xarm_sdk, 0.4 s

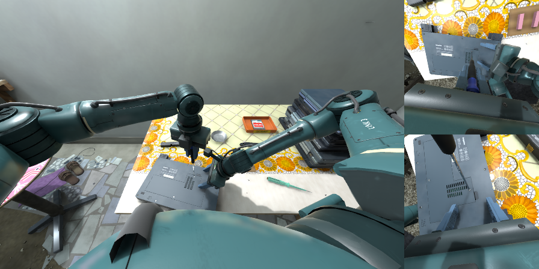R 365 -130 39, 34 46 -82, 82 -57 1, 66. L 388 -94 192, 0 1 -100, -66 -75 -1, 17. Base. Head -20 45. Camera 105 -28 574, 67 -24 -71, -34 -94 0
right.set_servo_cartesian([364.7, -130.4, 39.4, 179.0, -34.8, 55.6])
right.set_gripper_position(507)
left.set_servo_cartesian([387.7, -94.1, 192.1, -179.7, 0.3, -41.4])
left.set_gripper_position(128)
base.move(0.0, 0.0, 0.0)
head.move(-20.1, 44.9)

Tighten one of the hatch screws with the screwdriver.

right.set_servo_cartesian([364.7, -130.4, 36.6, 178.7, -34.6, 55.8])
right.set_gripper_position(508)
left.set_servo_cartesian([387.5, -96.8, 191.2, -180.0, -0.1, 14.6])
left.set_gripper_position(0)
base.move(-0.1, 0.0, 0.0)
